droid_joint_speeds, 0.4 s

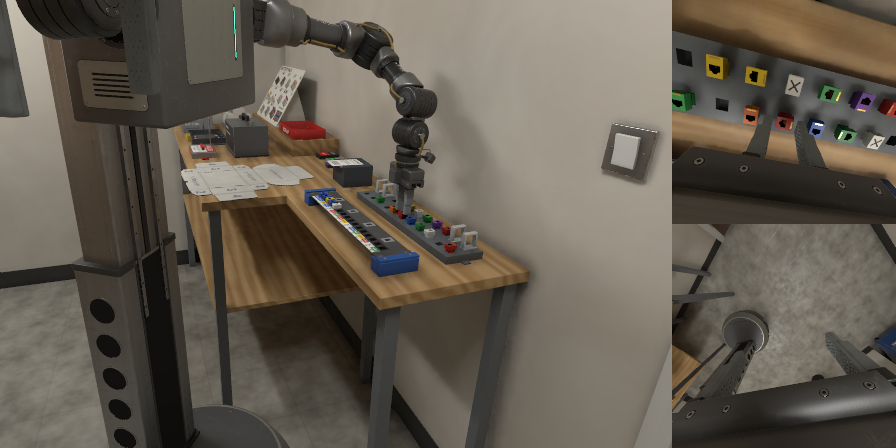R joints 4 131 -8 114 -68 36 116, 329 -560 447, 0 0 -100, 0 -100 0, 110. L joints 81 51 -116 95 -57 -9 -11, 466 402 51, 0 0 -100, 58 -82 0, 32. Torso joints 916. Base. Camera 558 -823 479, -21 91 -37, 97 24 3

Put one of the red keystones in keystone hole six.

[0.00, 0.00, 0.00, 0.00, 0.00, 0.00, 0.00, 0.00, -0.04, -0.02, 0.00, -0.05, 0.04, 0.00, -0.02, 0.71, 0.000, 0.000, 0.000, 0.000]
